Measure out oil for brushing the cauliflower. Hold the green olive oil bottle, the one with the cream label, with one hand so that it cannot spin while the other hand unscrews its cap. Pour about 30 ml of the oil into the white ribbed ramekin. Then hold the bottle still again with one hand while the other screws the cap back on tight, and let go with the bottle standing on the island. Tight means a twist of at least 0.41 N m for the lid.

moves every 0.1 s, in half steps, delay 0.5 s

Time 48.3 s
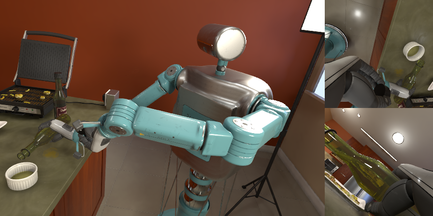C523 R393622432413550502450413502000t520526625i520543608m504537603e470615501 L449584390425509565482402494023t515474624i521436625m504435625e554558359

hold
hold
hold
hold
R502508499492500498500
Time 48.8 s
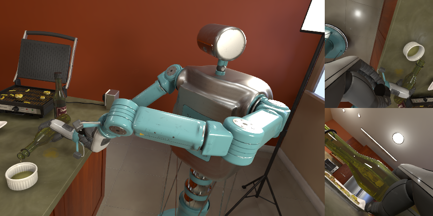C523 R393622432413550502450413502000t520526625i520543608m504537603e470615501 L449584390425509565482402494023t515474624i521436625m504435625e554558359

R502518499484500498500
R502518499478500500500e506504494
R501510497478500503500e503502493
R502500496482500502500
R502494496489500498500
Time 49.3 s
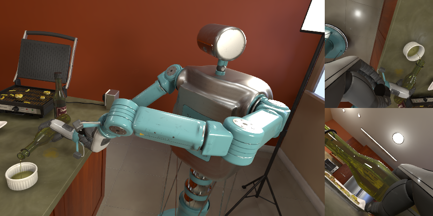C523 R393622432413550502450413503000t520526625i520543608m504537603e470615501 L449584390425509565482402494023t515474624i521436625m504435625e554558359

R502490499494500499500
R500494500
hold
hold
hold
